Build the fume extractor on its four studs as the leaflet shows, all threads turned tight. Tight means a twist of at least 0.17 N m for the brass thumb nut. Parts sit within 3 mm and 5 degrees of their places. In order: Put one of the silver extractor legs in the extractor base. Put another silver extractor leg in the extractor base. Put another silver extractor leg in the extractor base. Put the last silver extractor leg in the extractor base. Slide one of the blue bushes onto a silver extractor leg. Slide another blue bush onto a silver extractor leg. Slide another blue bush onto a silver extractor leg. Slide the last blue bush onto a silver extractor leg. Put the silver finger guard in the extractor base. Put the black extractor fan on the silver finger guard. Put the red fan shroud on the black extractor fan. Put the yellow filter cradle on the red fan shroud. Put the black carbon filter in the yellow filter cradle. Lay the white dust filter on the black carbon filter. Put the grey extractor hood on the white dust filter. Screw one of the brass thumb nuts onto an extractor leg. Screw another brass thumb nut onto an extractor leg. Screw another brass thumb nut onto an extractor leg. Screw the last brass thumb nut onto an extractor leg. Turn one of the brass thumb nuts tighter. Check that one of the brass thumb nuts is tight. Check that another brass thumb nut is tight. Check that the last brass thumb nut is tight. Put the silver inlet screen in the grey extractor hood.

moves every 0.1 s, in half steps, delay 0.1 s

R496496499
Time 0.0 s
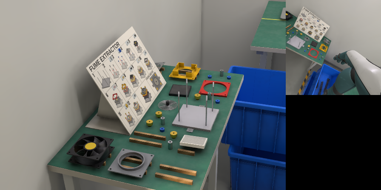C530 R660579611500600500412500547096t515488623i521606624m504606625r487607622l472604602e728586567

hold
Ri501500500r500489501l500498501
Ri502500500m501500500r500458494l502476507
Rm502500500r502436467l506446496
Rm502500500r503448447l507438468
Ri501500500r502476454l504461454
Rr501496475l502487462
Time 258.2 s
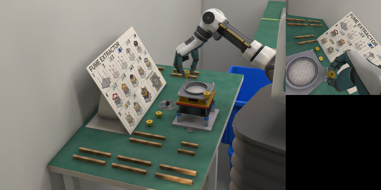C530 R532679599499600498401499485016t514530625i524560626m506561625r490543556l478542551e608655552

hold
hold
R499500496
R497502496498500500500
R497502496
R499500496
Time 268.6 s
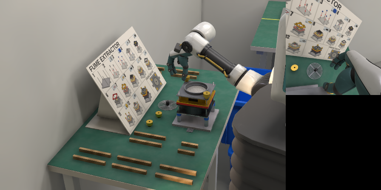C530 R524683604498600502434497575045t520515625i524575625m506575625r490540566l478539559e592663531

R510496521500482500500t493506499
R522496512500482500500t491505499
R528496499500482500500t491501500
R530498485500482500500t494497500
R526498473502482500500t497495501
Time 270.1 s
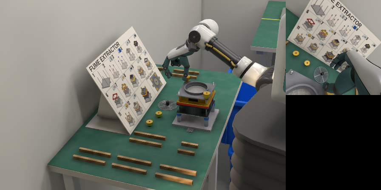C530 R521683602497600501407496535039t521520625i524575625m506575625r490540566l478539559e597661539

R514498520502484500500t493505499
R524498512502484500500t494501499
R530496499500482500500t496498500
R534496486500482500500t496495501
R527498483500486500500t498492502
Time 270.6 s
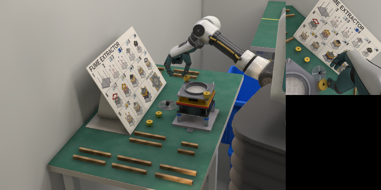C530 R526682604496600501403496522031t512529622i524575625m506575625r490540566l478539559e603659544

Rt501489502
Rt504488502
Rt506491501
Rt506495501
Rt505498500
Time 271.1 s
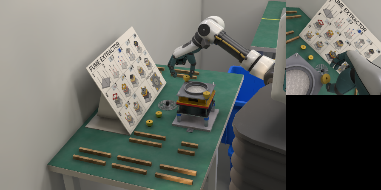C530 R528683602497600501402496519045t513515625i524575625m506575625r490540566l478539559e606660545

Rt504501500
R505496491500496500500t504502500
R506496479500490500500t503504500
R503496471500484500500t503505500
R493496471500484500500
R481496475500482500500t501505499
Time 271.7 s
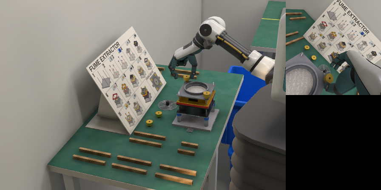C530 R529683599497600500401497511043t517516625i524575625m506575625r490540566l478539559e607660544

R471496483500482500500t500505499
R468498493500482500500
R468498504500484500500t497505499
R476496512500484500500t495505499
R489496520502482500500t494504500
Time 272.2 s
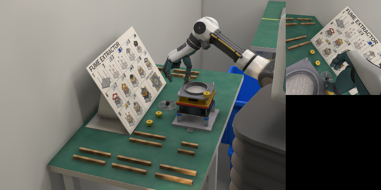C530 R522683596497600499400497496040t520520624i524575625m506575625r490540566l478539559e598657545

R506498521502482500500
R517498517500482500500t497499500
R526496508500482500500t498497500
R535496500500482500500t499495501
R535498490500484500500t500492501
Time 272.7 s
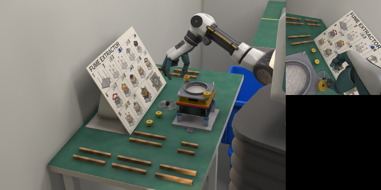C530 R524683601497600500402497480032t512527623i524575625m506575625r490540566l478539559e600654551

R531498482500484500500t503490502
R521498472500482500500t505490501
R508498464500482500500t507494501
R492498465500484500500t505498500
R479496471500484500500t504500500
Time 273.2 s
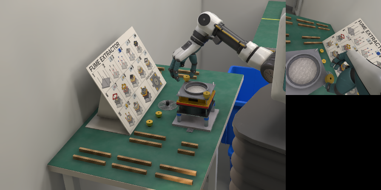C530 R529683596497600499406497465045t515515625i524575625m506575625r490540566l478539559e603655550

R472496481500482500500t502502500
R470496489500482500500t500506500
R472496501500482500500t498509500
R480496512500482500500t494509500
R491496520500482500500t492507500
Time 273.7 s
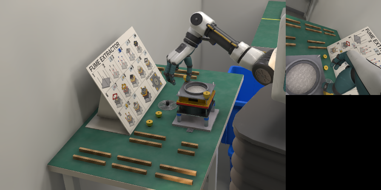C530 R523683593497600498414497450040t523520625i524575625m506575625r490540566l478539559e594652551

R505498526500482500500t490503499
R521498525500482500500t492499499
R532498521502482500500t493496500
R536498508502484500500t496492501
R536498498500484500500t499490502
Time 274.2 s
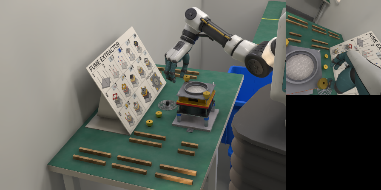C530 R526683598497600498422496438032t511528623i524575625m506575625r490540566l478539559e593648556

R533498494502486498500t503490501
R529498501503494493500t506493501
R519498505505500493500t506497500
Rt504501500
Rt502503500
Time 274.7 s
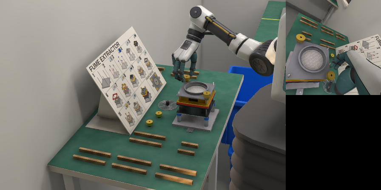C530 R532683599500600500426500432043t514516624i524575625m506575625r490540566l478539559e596648557

hold
hold
hold
R502498498t500501500i500499500m500499500
R502500498t500506499i500497499m500497499r500500499l501500499
Rt500505500i500495500m500495500r500500501l501500500
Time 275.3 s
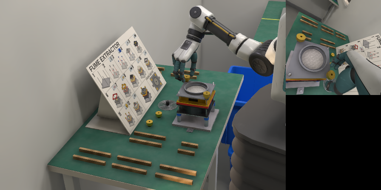C530 R532683599500600500426500433040t515520624i524574625m506574625r490540566l478539559e596648556

hold
Rt500503501i500497501m500496501r500500501
Rt500503500i500495500m500495500
Rt500504500i500495500m500495500
Rt500505500i500494500m500495500
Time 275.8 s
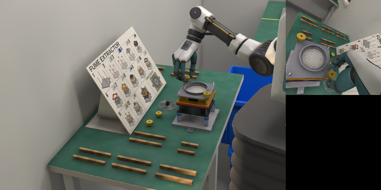C530 R532684599500600500426500433026t515526624i524567626m506567625r490540566l479539559e596648556

Ri500495500m500495500
Rt500499500i500494500m500495500
Ri500494500m500495500
Rt500505499i500498499m500499499
Rt501512497i499498498m500498498r500500498l500500499
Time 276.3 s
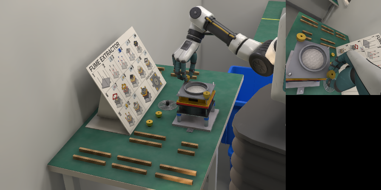C530 R532683599500600500426500433020t515526625i524561626m506561626r490540566l479539559e596648556

Rt501517496i499496498m500496498r500500497l500500497
Ri499494498m500495498
R499496496500506502500t501513496r500500497
R499496496500544500500m500493497r500500497l501501498
R499496496500586500500l501501498
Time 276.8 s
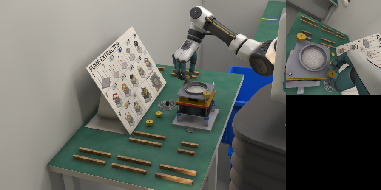C530 R532684599500600500423500436017t515530624i524562625m506563625r490540563l479539556e599650556

R499496496500610500500r500500497l500501498
R497496496500616502500
R497496496500616502500r500500497l500500498
R497496496500614500500
R498496498500614500500t502513497r500501498l500501498
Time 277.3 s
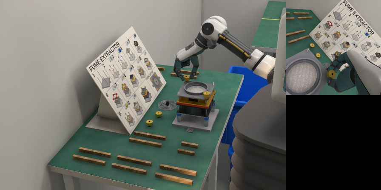C530 R532684599500600500404500527017t514530624i524561625m507563625r491540559l479541553e607663539

R498496500502612500500
R498496500502612498500
R498496500500614498500r499501499l500501499
R498496500500616498500
R500496500500616498500
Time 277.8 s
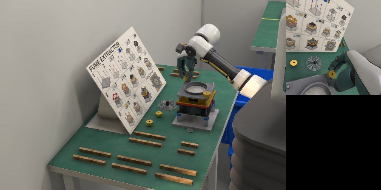C530 R532684599499600500471500596017t514530624i524560625m507563625r490541557l478542551e588664521

R500496500500616498500t504513496r500501499
R500496500500616498500
R502496498500616498500t504512497i499497499m499494498r500501499
R502496498500612498500t503513497i499496499m499493497
R502494498500574498500
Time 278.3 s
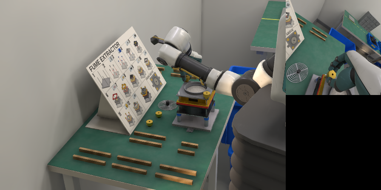C530 R532684600499600500567500575016t515530624i524560625m506563625r490542556l478542551e570652527

R504494497500532498500t502508498i499498499m500495498
Rm500494498r500501500
Rt503510497i499498499
R501496496500500500500t502512497i500497499m500493497
Rt502513496i500496499
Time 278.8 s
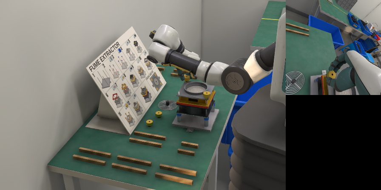C530 R532683600500600500582500557017t516530624i523560625m506562625r490543556l478542551e568649530

hold
Rt501511497i499497499m499494498
Rt500504499i499499500m500498499
R500496498500498500500t500499500i500501500m500501500
Rt500497500i500503500m500503500
R501498496500494500500t500495500i500505500m500505500
R499498496500464502500t500493500i500508500m500507500r500498503l501498502
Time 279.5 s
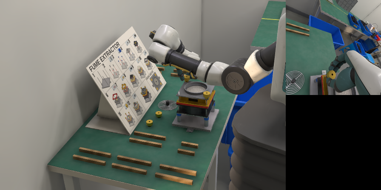C530 R532684600500600500579500561024t516526624i524564625m507566625r490543556l478542551e568649530

R499498496500426502500t500496500m500505500r500499503l500499502
R501496496500402500500i500505500r500498507l500499504
R501496496502396500500r500500504l500499503
R500496498502392500500r500499503l501497504
R500496498502390500500r500500502l501498503
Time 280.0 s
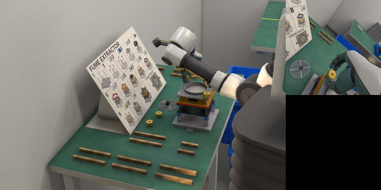C530 R532684599500600500513500599032t516523624i524570625m507570625r490541562l478540556e582661521

R499496496500392500500l500499504
R501498496500392500500r500500502
R501498496500392500500r500500502
R501496496500392500500
R501496496500392500500r500499501
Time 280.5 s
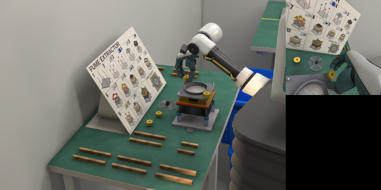C530 R532684599501600501426500567033t516523624i524570625m507570625r490541565l478539560e601666530

R501496496498390500500r500499501l501500500
R501498496498392500500
R502496498498390500500
R502496498498390500500t499500500
R502496500498392500500
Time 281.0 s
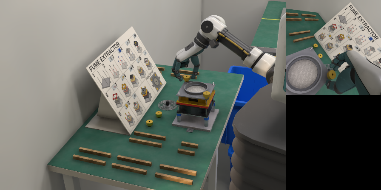C530 R532684599500600501405500467033t515523624i524570625m507570625r490540566l479539560e606656550

R502496500498392498500
R502496498498394498500
R499494496498424500500
hold
hold
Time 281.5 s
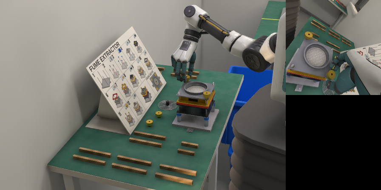C530 R532684599500600500442500419033t515523624i524570625m507570625r490540566l479539560e590644558

Rt500504500i500498500m500496500
R504496497500500500500t500505500i500496500m500495500
Rt500505500m500495500
Rt500504500i500496500m500495500
Rt500504500i500496500m500495500
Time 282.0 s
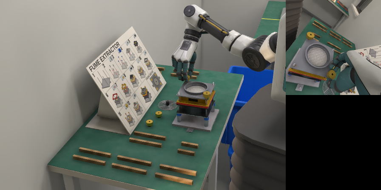C530 R532684599500600500442500418023t515528624i524566625m506565625r490540566l479539560e590644558

R499496496t500499500m500495500
Rt500499500i500496501m500499500
Ri500496500
Ri500495500
hold
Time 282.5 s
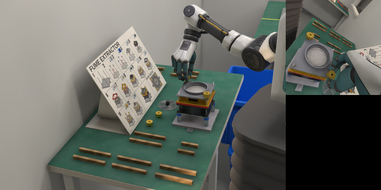C530 R532684599500600500442500418020t515526625i524561626m507563626r490540566l479539560e590644558

Rt501511498i499495499m500494498r500500499l500500499
Rt502522493i498490496m499489495r500500497l500500498
Rt503532488i497486494m499485493l501500497
Rt502524491i498488495m499489495r500500497
R500496498502502500500t502520493i498490496m500491496r500500497l501501497
R500496498502534500500r500500497
R499496496502572500500t503520494r500500497l500500498
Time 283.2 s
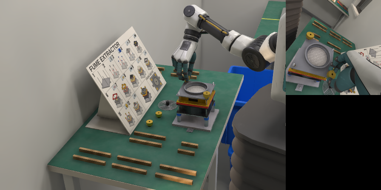C530 R532684599500600500440500420016t514529624i524560625m506561625r490540562l479539556e592645557

R501494496500566502500t503523492i498488496m499489495r500500497l500500498
R500494498498532502500t505526491i498487496m499487494l500500498
Rt505525491i498489496m499486494r500501497l500501498
Ri498489496l500501498
R498496498502500500500t505527489i497488495m498484493
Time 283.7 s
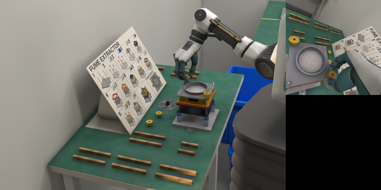C530 R532684599500600499416500446015t514530624i524559625m507562625r491540558l479540553e600651555

Rr499501499l500501499
hold
R498496500500516500500t505523492i498490496m499487495r499502499l500501499
R498496500500556500500t504519494i499491497m499489496
R498496500502592500500t503517495i499492497m500490496
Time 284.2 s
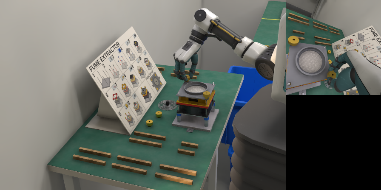C530 R532684599500600499412500453015t515530624i523559625m506562625r490542556l478541551e603653553

R498496500502608500500t502516496i499493498
R498496500502610500500t502514496i499494498m500491496r500501500
R498496500502608502500
R498498500502610500500t504514496i499495498
R500498500500610500500t505513496i499496498m499491496
